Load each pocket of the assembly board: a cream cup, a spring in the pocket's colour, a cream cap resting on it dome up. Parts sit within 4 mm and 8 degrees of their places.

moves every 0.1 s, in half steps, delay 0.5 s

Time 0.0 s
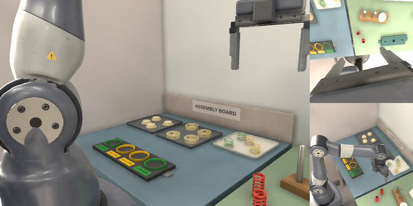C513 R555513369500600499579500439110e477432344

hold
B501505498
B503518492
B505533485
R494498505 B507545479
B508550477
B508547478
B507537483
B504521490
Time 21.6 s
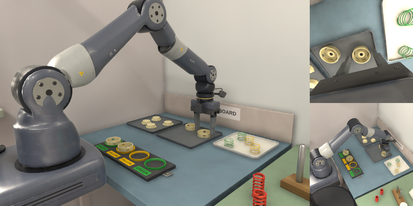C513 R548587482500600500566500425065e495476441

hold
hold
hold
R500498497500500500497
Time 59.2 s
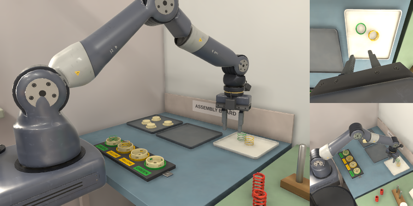C513 R573576456499600500586501449042e507480425

hold
hold
hold
hold
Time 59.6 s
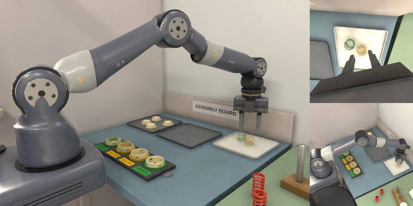C513 R583579457500600500588500453042e511489425

R497498500
hold
hold
hold
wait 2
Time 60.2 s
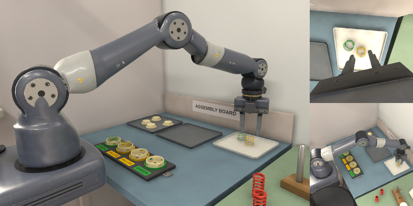C513 R583580457500600500588500453042e511489425

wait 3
R498506499
R497516497
R497522497
R498522499
R498516499
R498510499
hold
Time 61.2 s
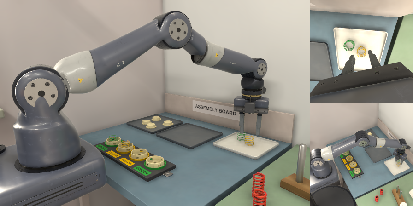C513 R583581457500600500588500453042e512489425

hold
R500498500500500500486
hold
hold
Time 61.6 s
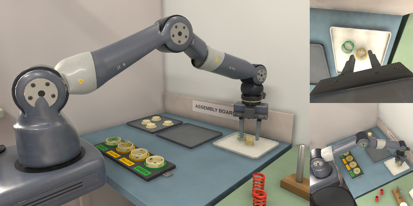C513 R583585457500600500588500453042e512491426

hold
hold
hold
R494476498
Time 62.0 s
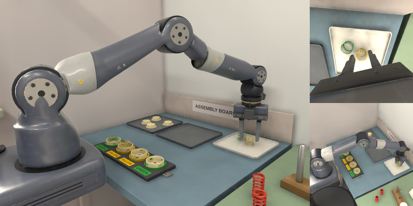C513 R583585457500600500588500453036e512492426

R485456496
R450450488
R414462479
R394474476
R389488475
R386494472
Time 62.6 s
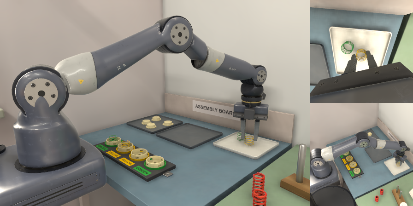C513 R583582457500600500588500453031e511488425

R388494474
R388496474
R385496474499500502500
R386494472
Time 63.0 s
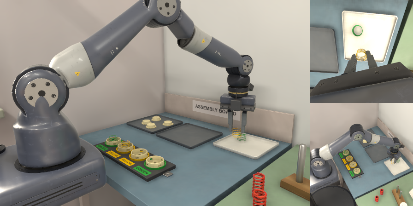C513 R565576453501600501588500453031e499467422

R388494474
R388494474
R389494475
R388496474
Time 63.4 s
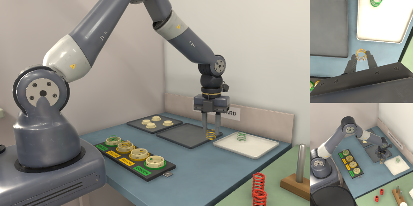C513 R541575447501600501588500453031e487453420

R388496474
R392500475
R401504476
R430510485
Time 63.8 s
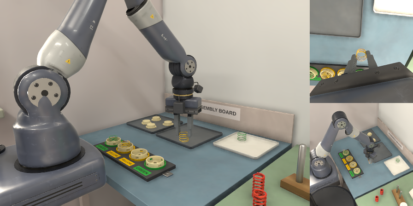C513 R516573442500600500588500453031e474443417

R459512490
R484510495
R494506498
hold
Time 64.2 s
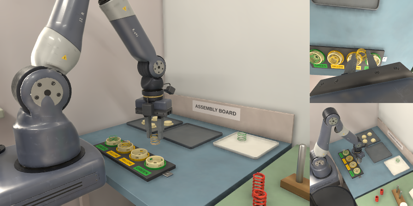C513 R493573437501600500589500453031e462438414

hold
hold
hold
hold
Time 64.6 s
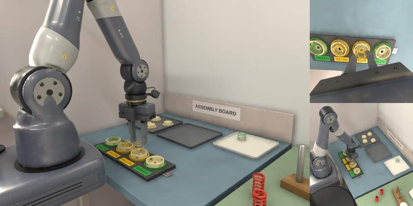C513 R484575435500600500588500453031e462438415

R501500498
hold
R501500498
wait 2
R498508499
R497518497
R497524497
R500526497
R501520498
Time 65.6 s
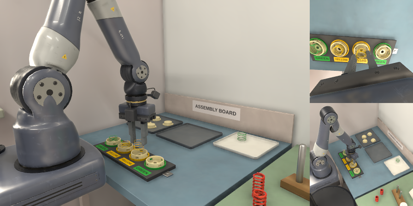C513 R485576435500600500589500453031e462438415

R500512500
R500506500
hold
hold
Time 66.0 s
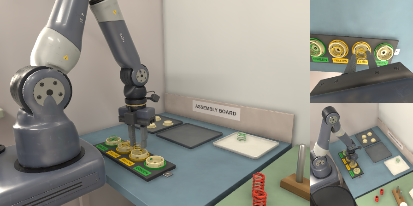C513 R484580435500600500589500453031e466441419

hold
R500498497500500500511
hold
R500500500
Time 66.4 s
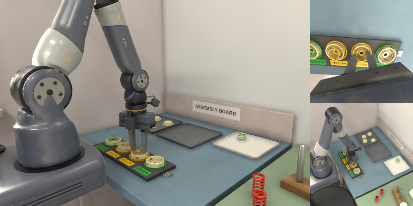C513 R484582435500600500589500453031e468442421

R500500500
R503488500
R504466501
R528456510
R565464522
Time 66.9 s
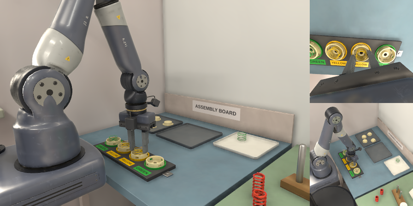C513 R484582435500600500589500453042e468442421

R596478531
R605492536
R605500536
R606502534
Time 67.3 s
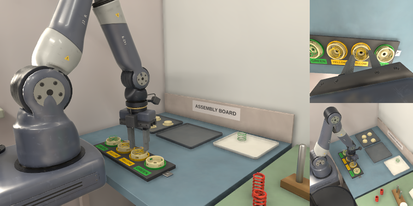C513 R485578436500600500589500454042e464439417

R608502535
R609502537
R606502537
R606502537
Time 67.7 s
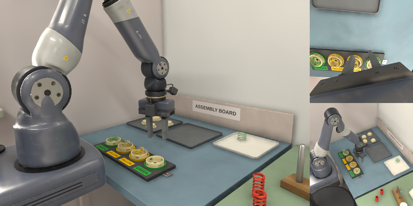C513 R506574442500600500588500453042e472443418

R605502536
R608500535
R608500535
R606502537
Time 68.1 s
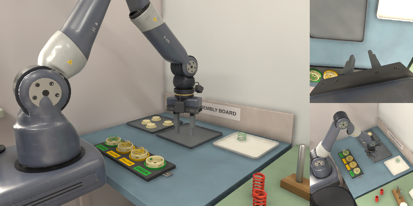C513 R529575450499600500588500453042e485452422

R605504536
R603508534
R584512529
R552512519
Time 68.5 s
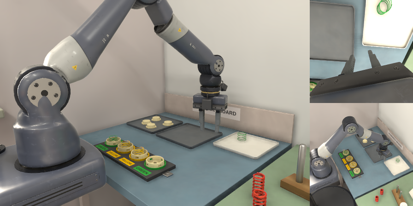C513 R553575458499600500588501453042e497466426

R527508509
R510506503
hold
hold
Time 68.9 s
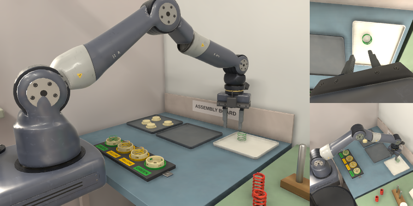C513 R575577466499600499588501453042e508487430

hold
hold
hold
hold
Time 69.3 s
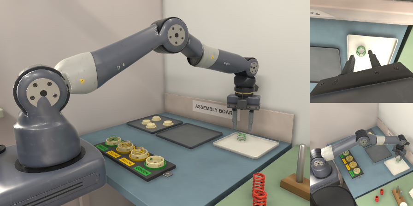C513 R581580468500600500588500453042e510492431

hold
R497506500
R499514502
R500522500
R500522500
R500516500
R498510499
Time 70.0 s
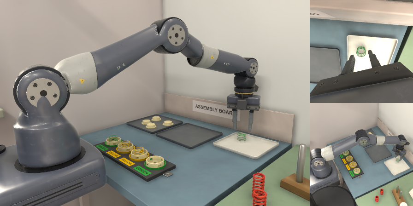C513 R580580468500600500588500453042e510492431

R498506499
hold
hold
R498498499500500500486
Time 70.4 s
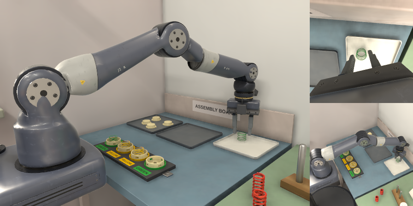C513 R581585468500600500588500453042e511495432

hold
hold
hold
hold
hold
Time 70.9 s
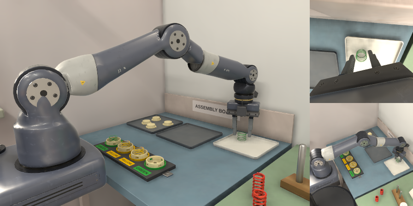C513 R581586468500600500588500453042e511496432

R495476496
R488456493
R462452477
R430462459
R410472446
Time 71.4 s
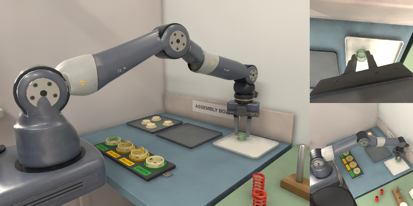C513 R581586468500600500588500453031e511496432

R404486443
R403494442
R404494443
R404494443
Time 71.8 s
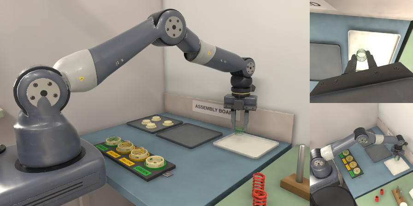C513 R573577464500600500588500453031e505480429

R404496443
R403496442
R402494444
R404494443
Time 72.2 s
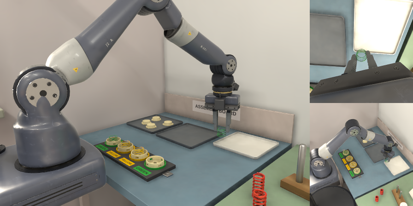C513 R552575452500600500588500453031e494461422

R404494443
R404494443
R404496443
R407502446
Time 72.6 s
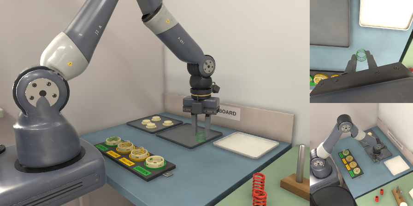C513 R532574440500600500588500453031e484449416

R418506452
R442510466
R468510479
R488508493
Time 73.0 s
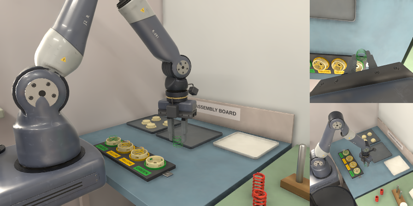C513 R511573428500600500589500453031e473441410

R497506497
hold
hold
hold
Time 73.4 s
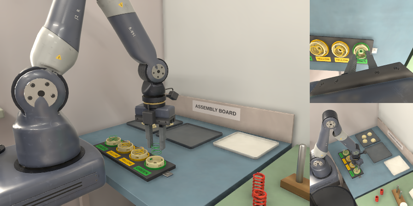C513 R498575420500600500588500453031e468438407

hold
hold
R500500500
hold
hold
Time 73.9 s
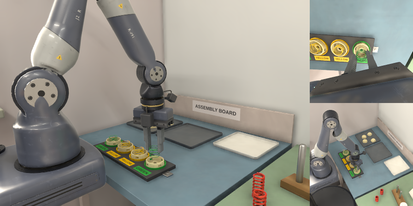C513 R497576420500600500588500453031e469438407

R498510499
R497520497
R498526499
R500526497
R501520498
R500512500
R500506500
hold
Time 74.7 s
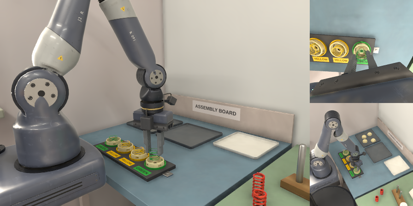C513 R497579420500600500589500453031e472440409

hold
hold
R500500500500500500510
hold
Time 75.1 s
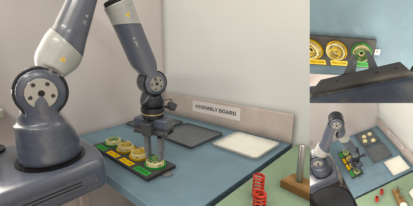C513 R497583420500600500589500453031e476443410

hold
R498498499
R498486499
R500466500
R498456522
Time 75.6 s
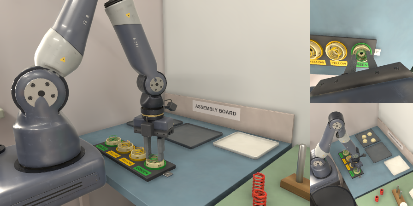C513 R497583420500600500588500453039e476443410

R495458560
R494472590500500500522
R494492603
R495504609
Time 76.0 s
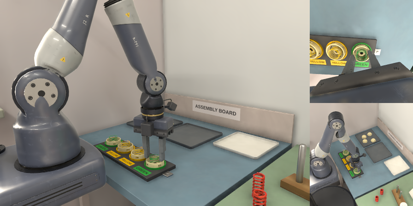C513 R497581420500600500588500453041e472440409

R495506611
R495508609502498501500
R492508609
R493508610
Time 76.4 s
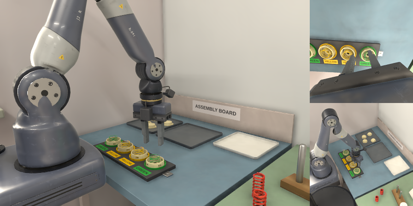C513 R496573434500600500589500454046e466439415

R495508609
R495508609
R493506607503498500500
R493506607
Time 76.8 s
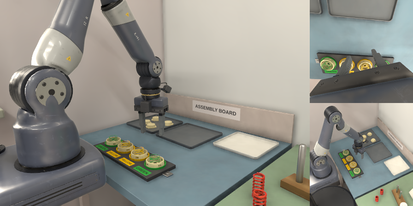C513 R495575458500600499589500454063e466444428

R493508607500498500500
R494510603
R495514601
R496516579
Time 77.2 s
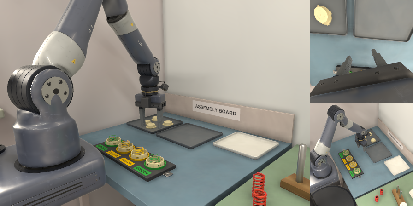C513 R494577482500600500589500454063e465452441

R498516547503498500500
R498512522
R499506507
hold
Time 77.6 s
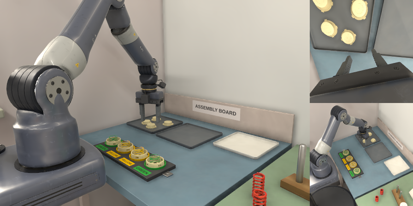C513 R493579506500600499590499456063e465463453

hold
R501498496
hold
hold
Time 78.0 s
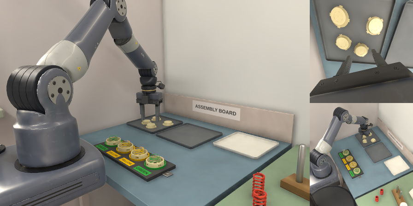C513 R492582515500600500590500456063e465468458

hold
hold
hold
R499496494
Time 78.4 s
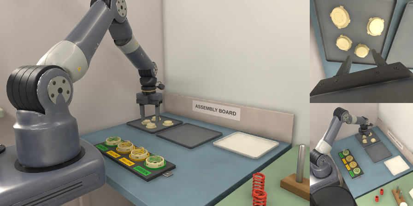C513 R492582515500600500590500456063e465468458

hold
R500498497
hold
R501500498
R503506500
R504514501
R502524501
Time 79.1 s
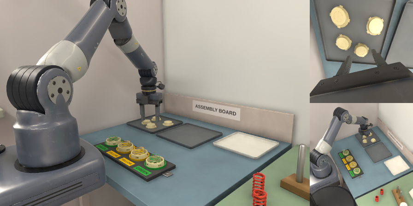C513 R492582515500600500590500456063e465467457

R500528500
R501524498
R501514498
hold
hold
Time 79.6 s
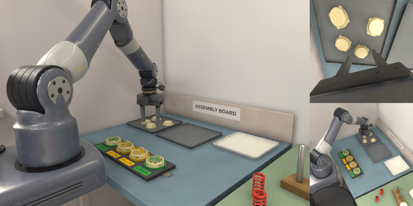C513 R493585516500600500590500456063e466470459

R500498497500500500488
hold
hold
hold
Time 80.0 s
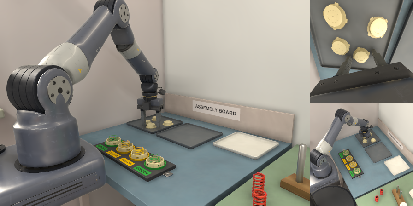C513 R493589516500600500590500456063e466472460

hold
R500498497500500500497
hold
hold
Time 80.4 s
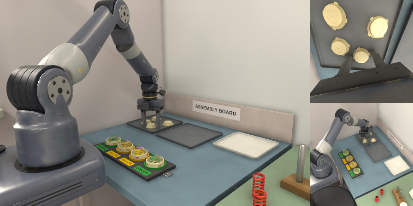C513 R493589516500600500590500456053e466472460

R497476495
R492454488
R473450460
R454458430
R442468412
R438480409
R436486407
R437486406
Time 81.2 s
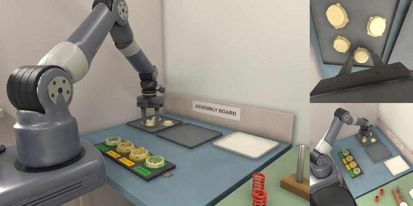C513 R492584514500600500590500456053e464465456

R439486407
R439488407
R439492410
R444498416
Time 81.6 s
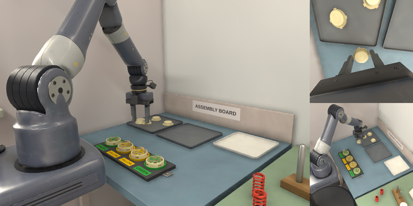C513 R479578496500600500590500456053e456451445

R461504440
R478508464
R490508484
R497506495
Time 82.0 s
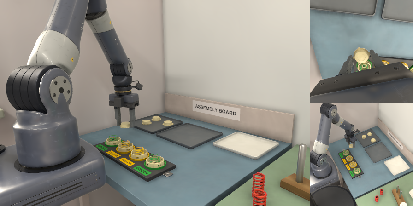C513 R465575476500600500590500456053e449442434

hold
hold
hold
hold
